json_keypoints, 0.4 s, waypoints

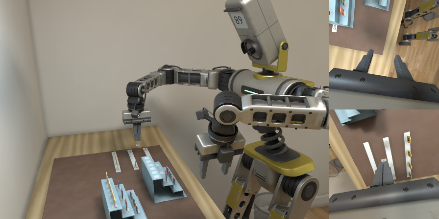R 471 -274 132, 0 0 -100, 98 -18 0, 0. L 444 243 220, -9 -33 -94, -98 18 3, 52. Base. Camera 856 816 605, -41 -86 -29, -90 43 -2
{"right": {"points": [470.0, -273.6, 252.0, 460.6, -272.0, 132.0, 480.5, -275.5, 132.1]}, "left": {"points": [455.0, 282.4, 333.2, 408.7, 249.2, 221.6, 479.7, 236.2, 219.4]}, "base": [0.0, 0.0, 0.000]}

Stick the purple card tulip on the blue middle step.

{"right": {"points": [463.0, -112.1, 269.2, 453.3, -109.9, 149.2, 473.1, -113.2, 149.2]}, "left": {"points": [455.1, 282.6, 333.5, 408.9, 249.3, 221.9, 479.9, 236.3, 219.7]}, "base": [0.1, 0.0, 0.000]}
